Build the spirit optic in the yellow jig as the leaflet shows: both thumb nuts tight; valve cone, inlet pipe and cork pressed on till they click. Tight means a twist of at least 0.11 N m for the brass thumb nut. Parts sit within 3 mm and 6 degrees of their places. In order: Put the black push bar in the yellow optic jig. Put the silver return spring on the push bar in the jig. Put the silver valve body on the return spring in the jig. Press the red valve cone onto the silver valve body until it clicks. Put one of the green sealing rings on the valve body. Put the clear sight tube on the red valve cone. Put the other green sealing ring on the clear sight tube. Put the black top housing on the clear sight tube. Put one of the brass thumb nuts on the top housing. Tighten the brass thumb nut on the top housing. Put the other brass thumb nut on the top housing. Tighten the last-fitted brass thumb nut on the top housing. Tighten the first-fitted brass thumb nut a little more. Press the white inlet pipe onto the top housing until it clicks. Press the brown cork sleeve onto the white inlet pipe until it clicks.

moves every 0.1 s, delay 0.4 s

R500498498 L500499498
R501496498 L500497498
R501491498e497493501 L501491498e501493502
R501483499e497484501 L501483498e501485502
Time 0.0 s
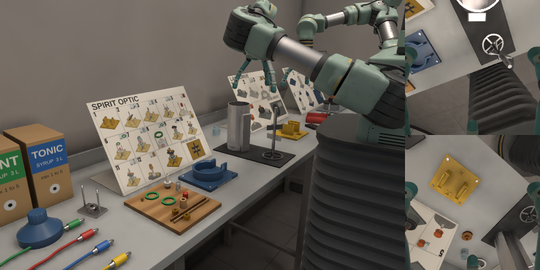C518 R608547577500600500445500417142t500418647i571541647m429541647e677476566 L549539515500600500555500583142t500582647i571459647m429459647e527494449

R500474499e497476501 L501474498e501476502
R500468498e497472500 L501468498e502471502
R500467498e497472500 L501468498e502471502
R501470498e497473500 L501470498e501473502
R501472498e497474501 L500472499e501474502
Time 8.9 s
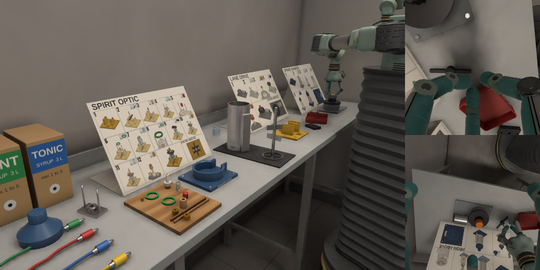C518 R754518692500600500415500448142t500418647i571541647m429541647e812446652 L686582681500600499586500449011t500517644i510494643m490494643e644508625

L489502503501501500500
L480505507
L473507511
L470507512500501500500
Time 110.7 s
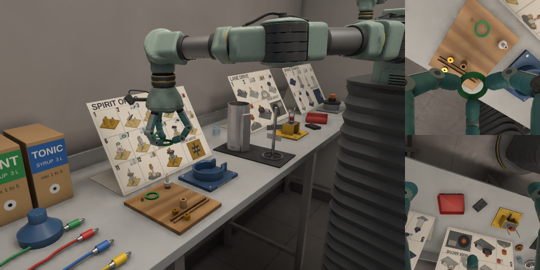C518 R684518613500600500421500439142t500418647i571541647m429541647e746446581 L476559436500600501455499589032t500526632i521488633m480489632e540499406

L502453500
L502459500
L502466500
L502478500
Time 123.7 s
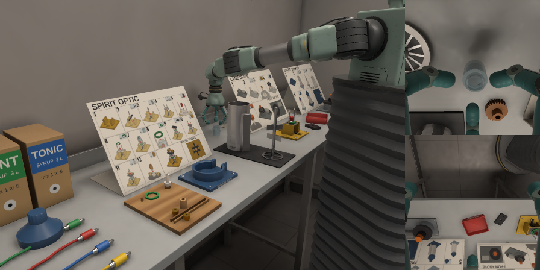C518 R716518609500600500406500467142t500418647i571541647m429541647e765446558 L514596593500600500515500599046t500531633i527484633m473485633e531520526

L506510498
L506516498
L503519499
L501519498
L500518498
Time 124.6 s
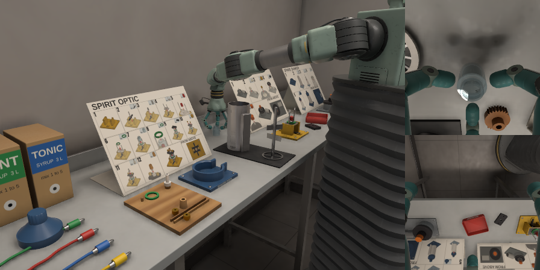C518 R716518609500600500406500467142t500418647i571541647m429541647e765446558 L516605593500600500515500599046t500531633i527484633m473485633e533525527

Lt500497500i496502500m504502500
Lt500496500i495503500
Lm504502500
Lt500494500i495503500m504503500
Lt500495500i495503500m504503500
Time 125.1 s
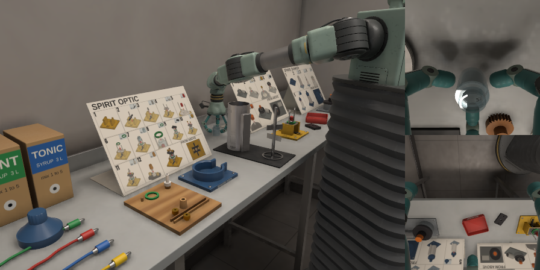C518 R717518609500600500406500467142t500418647i571541647m429541647e765446558 L516606593500600500515500599046t500531633i527484633m473485633e534526528

Lm504503500
Lt500500499i498501499m502501499
Lt500498498i496503497m505502497
L501498499i494503496m506503496
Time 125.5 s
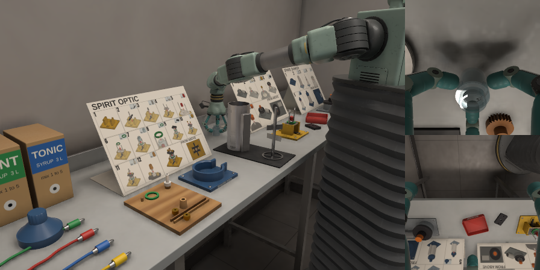C518 R716518609500600500406500467142t500418647i571541647m429541647e765446558 L516606593500600500515500599034t500525633i521488633m478488633e534526528

L501492499t500497498
L501485499m505503497
L500477498
L501474498
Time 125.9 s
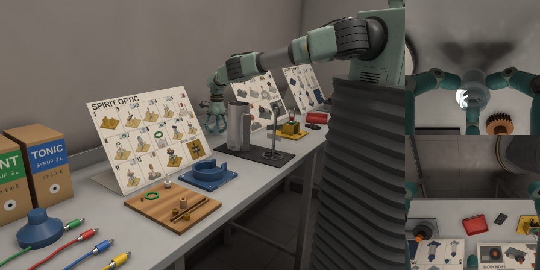C518 R716518609500600500406500467142t500418647i571541647m429541647e765446558 L516606593500600500515500599033t500525632i521488633m479488632e534526528

L501479498
L501488498
hold
L500498499
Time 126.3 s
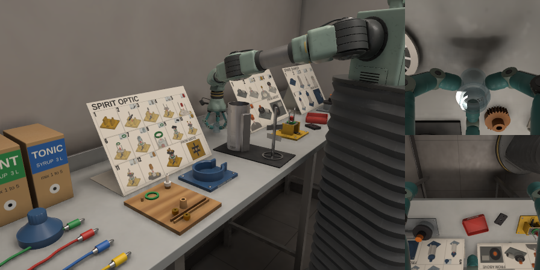C518 R716518609500600500406500467142t500418647i571541647m429541647e765446558 L516600593500600500515500599032t500525632i521488632m479488632e531522526

hold
L501497499
L501488498
L503477497
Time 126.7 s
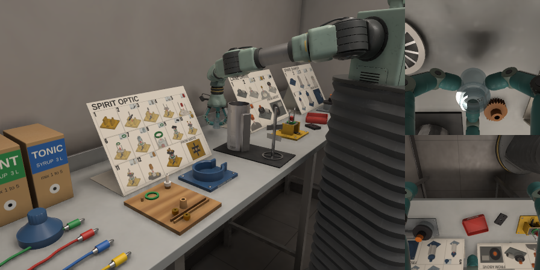C518 R716518609500600500406500467142t500418647i571541647m429541647e765446558 L516598593500600500515500599032t500525632i521488632m479488632e531520526

L507463494
L515454491
L525454485
L536460479
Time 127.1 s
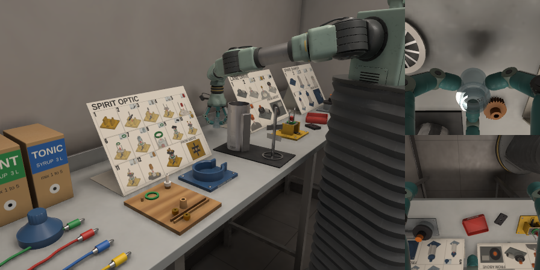C518 R716518609500600500406500467142t500418647i571541647m429541647e765446558 L516595593500600500515500599032t500525632i521488632m479488632e530519525

L549470475
L559477476500501499500e493496487
L568482482
L573483490
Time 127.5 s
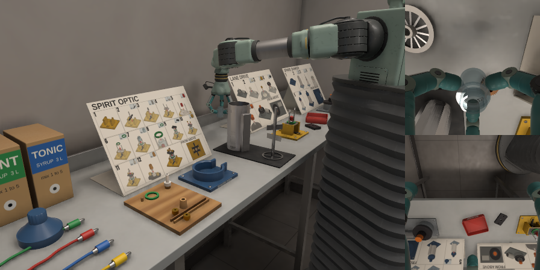C518 R716518609500600500406500467142t500418647i571541647m429541647e765446558 L524580589499600500515500599032t500525632i521488632m479488632e524510518

L575483499499501499500
L575482505
L575482510499501500500
L574482513500501500500
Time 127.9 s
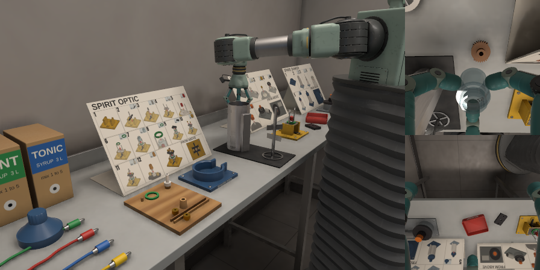C518 R716518609500600500406500467142t500418647i571541647m429541647e765446558 L546573582500600501516499599032t500525632i521488632m479488632e523509515

L574483515
L572484515500501499500i495503497
L568488514
L560495513
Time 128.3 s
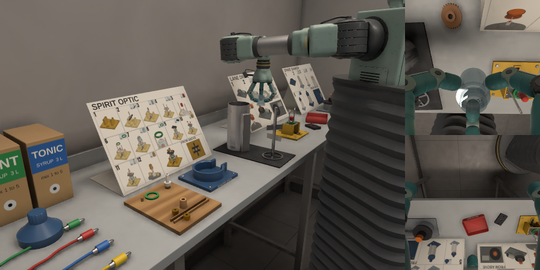C518 R717518609500600500406500467142t500418647i571541647m429541647e765446558 L572567585499600500517500599032t500525632i521488632m479488632e530507529

L546509510
L531521506e525520518
L516527502e514523508
L507525500e508520503
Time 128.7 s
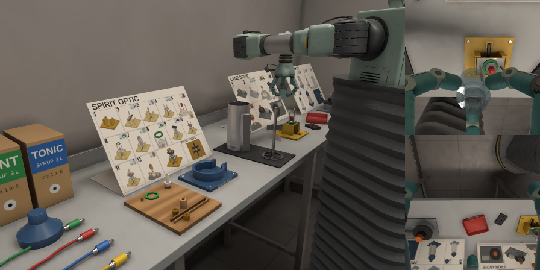C518 R717518609500600500406500467142t500418647i571541647m429541647e765446558 L597563591500600500518500598032t500526632i521489632m479488632e544506544

L501517499e505515501
L500508498501501500500e503507501
L500501499e502502501
hold
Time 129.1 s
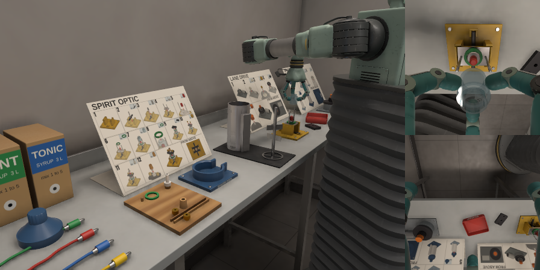C518 R717518609500600500406500467142t500418647i571541647m429541647e765446558 L605571593500600500518501598032t500526632i521489632m479488632e550513548

hold
hold
hold
L498499498
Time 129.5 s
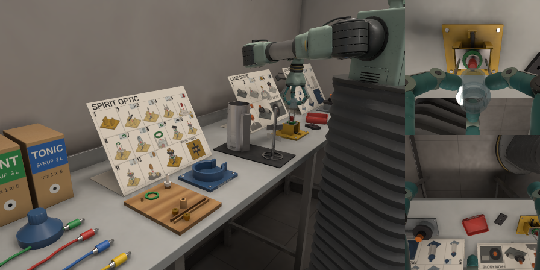C518 R717518609500600500406500467142t500418647i571541647m429541647e765446558 L605573593500600500518500598032t500526632i521489632m479488632e551515548

L497499497
hold
hold
hold
L500504499
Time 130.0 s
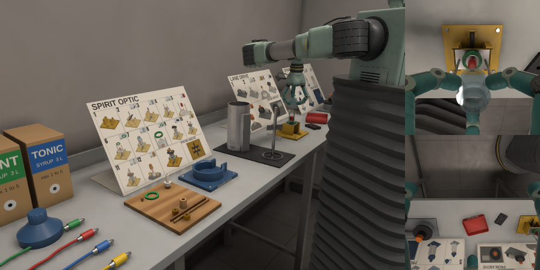C518 R717518609500600500406500467142t500418647i571541647m429541647e765446558 L605573593500600500518500598032t500526632i521489632m479488632e550515548

L500510500499500500500
L500519500
L499524499
L499527499
L499526498i496503498m504503498
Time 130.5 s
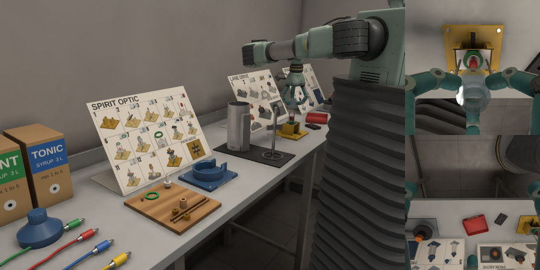C518 R717518609500600500406500467142t500418647i571541647m429541647e765446558 L605574593500600500518500598032t500526632i521489632m479488632e550515548

L500521499
L500516498
L500512499
L499509498
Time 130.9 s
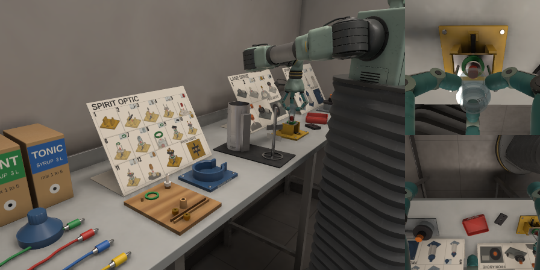C518 R717518609500600500406500467142t500418647i571541647m429541647e765446558 L605584593500600499519501598032t500526632i521489632m479489632e552521547

L499505498
hold
hold
L499499499
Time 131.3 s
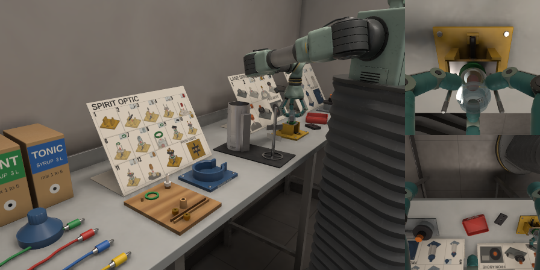C518 R717518609500600500406500467142t500418647i571541647m429541647e765446558 L605589593500600499518501598033t500526632i521489632m479489632e552524547

hold
Li497502498m503502498
Lt500499500i499501500m501501500
Lt500501500i501500500m499500500
